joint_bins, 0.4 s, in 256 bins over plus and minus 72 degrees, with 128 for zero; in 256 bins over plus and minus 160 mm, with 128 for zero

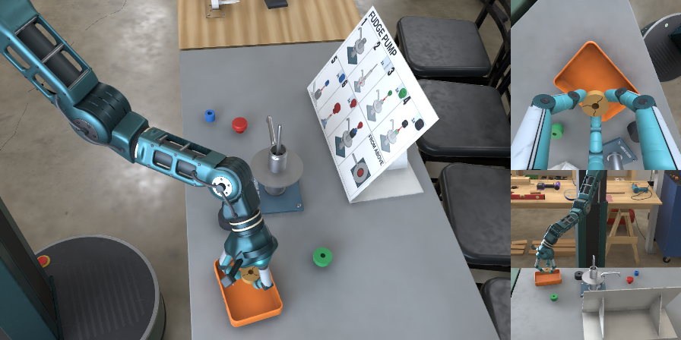R joints 46 35 52 -25 -54 -139, 430 -415 875, 0 0 -100, -21 98 0, 33, tips 0 -25 152, 21 12 152, -22 13 152. Torso joints 782. Base. Camera 232 -889 1817, 25 59 -77, 93 -37 2

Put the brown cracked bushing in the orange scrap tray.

127 136 96 117 149 145 32 128 134 124 122 124 121 134 125 121 128 128 128 128
